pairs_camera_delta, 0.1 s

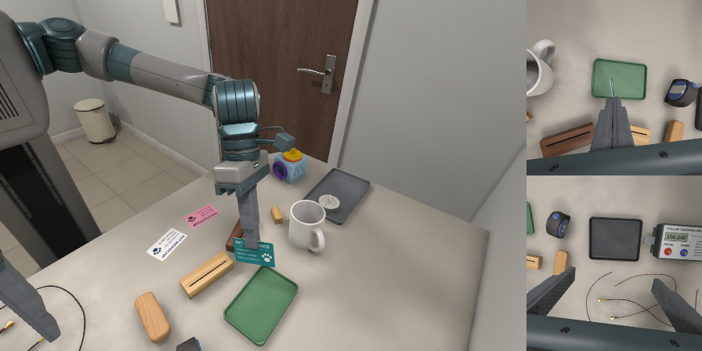R -279 191 240, -1 80 60, -70 42 -58, 128. L -21 126 509, 9 95 29, -38 30 -87, 0. Camera 522, 1 -80 -60

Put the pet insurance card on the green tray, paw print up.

R: rotation rx=+0.0 ry=+0.1 rz=-0.1 | L: position x=+5 y=+12 z=-9 rotation rx=-3.2 ry=-10.3 rz=-6.3 grip=+1
